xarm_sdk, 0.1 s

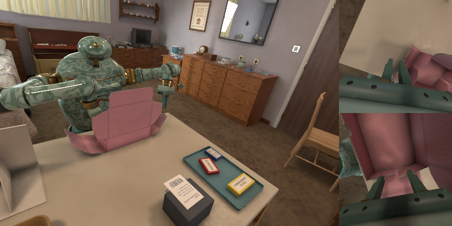R 535 -133 81, 4 15 -99, 100 -2 4, 59. L 547 245 122, 19 -17 -97, 26 -94 22, 15. Base. Camera 1230 -380 550, -64 63 -45, 65 75 13
right.set_servo_cartesian([535.1, -133.1, 81.4, 177.9, -8.6, 88.9])
right.set_gripper_position(459)
left.set_servo_cartesian([546.6, 244.6, 122.2, 167.4, -7.5, 17.2])
left.set_gripper_position(118)
base.move(0.0, 0.0, 0.0)

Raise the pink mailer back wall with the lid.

right.set_servo_cartesian([536.5, -133.5, 75.1, 178.5, -8.4, 88.8])
right.set_gripper_position(460)
left.set_servo_cartesian([550.8, 247.0, 80.5, 167.1, -8.0, 18.2])
